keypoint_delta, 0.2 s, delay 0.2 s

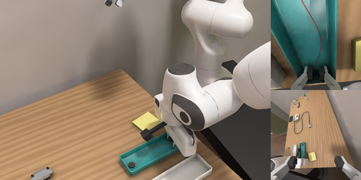R -65 382 865, -51 66 -55, -42 37 83, 80. L 117 736 627, 0 100 0, -39 0 92, 14. Camera 756, 0 64 76, 100 0 0

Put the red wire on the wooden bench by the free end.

R500500500 L500503500
